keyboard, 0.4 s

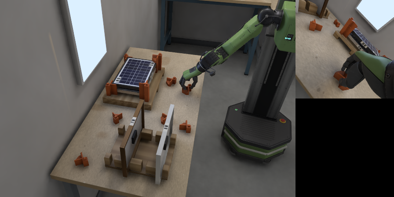R 231 927 1219, 0 99 11, -100 0 0, 23, tips 16 28 124, 24 66 125, 6 66 125, -10 40 66. Base. Camera 972, 0 64 77, 100 0 0

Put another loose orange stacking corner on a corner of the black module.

> a1 f9 x1
